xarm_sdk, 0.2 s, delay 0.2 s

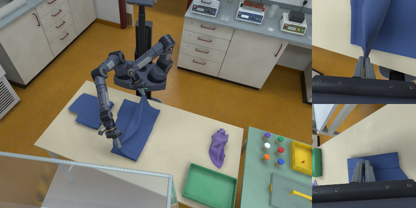R 780 -47 76, 55 43 -72, -20 -76 -61, 5. L 361 61 165, 10 41 -91, -23 -88 -42, 3. Base. Camera 1472 213 1410, -63 -3 -77, -10 99 5
right.set_servo_cartesian([779.8, -46.6, 76.1, -139.4, -19.4, -30.9])
right.set_gripper_position(42)
left.set_servo_cartesian([361.5, 61.4, 165.3, -155.0, 0.1, -14.4])
left.set_gripper_position(21)
base.move(0.0, 0.0, 0.0)

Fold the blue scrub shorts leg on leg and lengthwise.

right.set_servo_cartesian([784.7, -21.6, 76.5, -139.4, -19.4, -30.4])
right.set_gripper_position(54)
left.set_servo_cartesian([366.1, 84.0, 165.4, -154.9, 0.1, -14.3])
left.set_gripper_position(0)
base.move(-5.4, -20.6, -0.3)
